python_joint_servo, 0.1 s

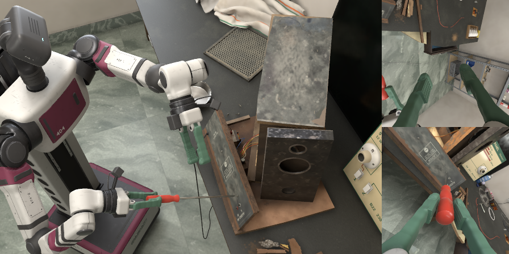R joints 26 31 118 -123 73 136, 492 -107 195, 67 60 -43, 73 -44 52, 21. L joints 92 14 51 -138 91 97, 617 -40 415, 55 -54 -64, 66 -19 72, 48. Torso joints 648. Camera 933 -522 1349, -33 48 -81, 88 46 -8
right.servo_j([0.453, 0.542, 2.061, -2.142, 1.274, 2.371])
right.gripper.move(0.021)
left.servo_j([1.613, 0.241, 0.897, -2.406, 1.590, 1.684])
left.gripper.move(0.048)
torso.move(0.648)

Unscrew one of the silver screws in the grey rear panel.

right.servo_j([0.456, 0.526, 2.051, -2.153, 1.277, 2.360])
right.gripper.move(0.000)
left.servo_j([1.612, 0.242, 0.898, -2.405, 1.590, 1.685])
